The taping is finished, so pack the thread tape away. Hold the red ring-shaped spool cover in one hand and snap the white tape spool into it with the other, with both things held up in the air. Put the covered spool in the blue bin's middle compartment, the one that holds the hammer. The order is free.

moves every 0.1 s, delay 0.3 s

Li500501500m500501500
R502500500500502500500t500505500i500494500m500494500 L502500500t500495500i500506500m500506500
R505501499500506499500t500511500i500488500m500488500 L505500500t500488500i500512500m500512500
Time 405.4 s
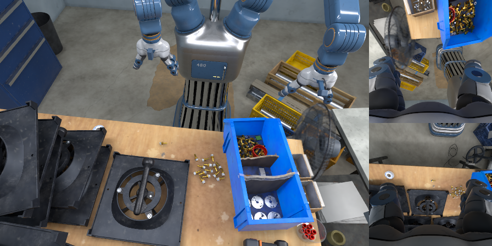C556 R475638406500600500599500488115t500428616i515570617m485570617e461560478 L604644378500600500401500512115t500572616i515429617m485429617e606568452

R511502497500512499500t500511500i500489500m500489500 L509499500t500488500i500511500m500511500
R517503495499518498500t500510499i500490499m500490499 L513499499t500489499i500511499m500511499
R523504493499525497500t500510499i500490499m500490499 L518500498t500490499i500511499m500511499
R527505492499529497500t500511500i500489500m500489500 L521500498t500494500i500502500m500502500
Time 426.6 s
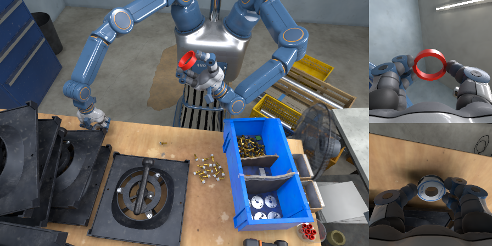C556 R404707387503600493600497499043t500467616i516531617m484533617e437628456 L506613381433427510573432491051t500538616i515465617m485464617e599629424

R521450510503506496500i498491497m502490497e500460514
R528450505505511494500e507467507
R534450501506516493500e511472501
R537450498507519492500
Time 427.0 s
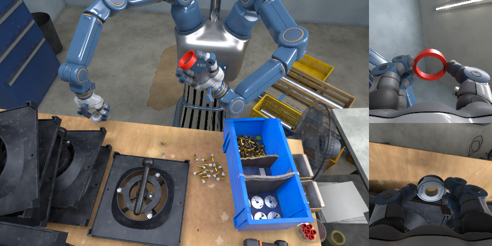C556 R409688391504600494600496495043t500467616i516531617m484533617e433609462 L506613381433427510573432491051t500538616i515465617m485464617e599629424

R538450497508519491500
R537450497508519490500
R538451497507520490500
R538451497507520491500
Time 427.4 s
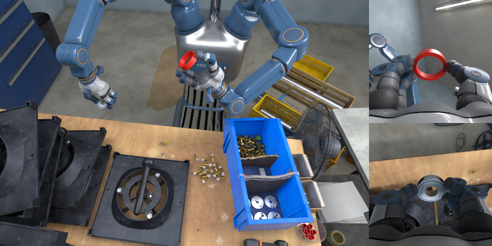C556 R423666392514599500595487471043t500467616i516531617m484533617e437595464 L506613381433427510573432491051t500538616i515465617m485464617e599629424

R538451497507519491500
R538451498508519491500
R537451498508519491500
R537452497507519491500
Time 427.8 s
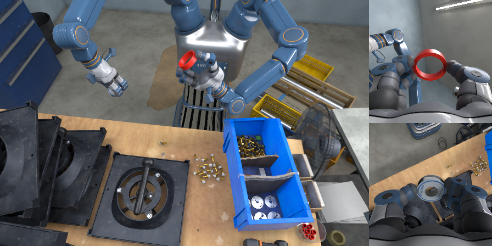C556 R440645390528596504579480443043t500467616i516531617m484533617e444588462 L506613381433427510573432491051t500538616i515465617m485464617e599629424

R537453497507520491500
R536453497507520491500i497491497m503490497
R536455497507519491500
R536457496507519490500
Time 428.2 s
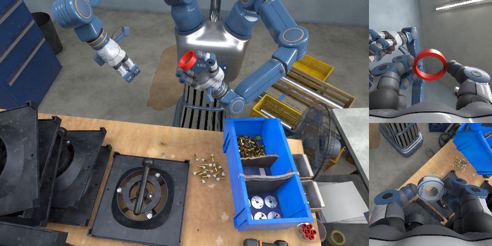C556 R456624389542591505556478420043t500467616i516531617m484533617e450582461 L506613381433427510573432491051t500538616i515465617m485464617e599629424

R535459495507520490500
R534462495508520491500
R534467495508519491500
R532482495507519491500
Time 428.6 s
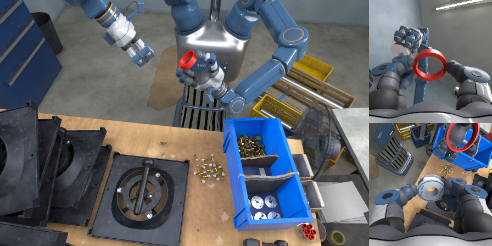C556 R472604387555584499527481406043t500467616i516531617m484533617e456578461 L506613381433427510573432491051t500538616i515465617m485464617e599629424

R529497496506518492500
R521507498505514493500
R514511499504510495500
R507508499502506497500
